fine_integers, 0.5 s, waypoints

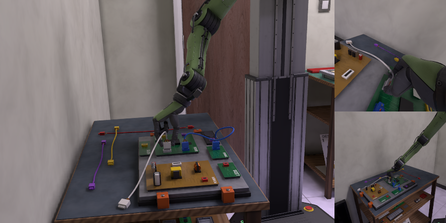R 263 -618 846, 20 -4 -98, -14 -99 1, 11, tips 16 28 125, 16 62 125, 6 45 63, -10 43 56. Base. Camera 1372 -864 1271, -94 22 -27, 24 97 -5
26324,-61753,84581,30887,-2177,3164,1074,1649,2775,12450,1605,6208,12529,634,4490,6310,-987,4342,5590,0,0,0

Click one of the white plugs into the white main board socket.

26324,-61753,84381,30854,-2215,897,0,1665,4432,12011,1834,4442,11924,630,4496,6309,-986,4350,5593,-9,0,-10
